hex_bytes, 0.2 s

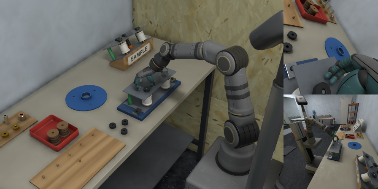R -6 901 1223, 1 100 0, -99 0 15, 33, tips 1 15 104, 20 60 105, 5 59 105. Base. Camera 1012, -1 61 79, 100 2 0

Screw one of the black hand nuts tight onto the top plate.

7DA7158018007EF729A348118067FF800800800800800800800800800
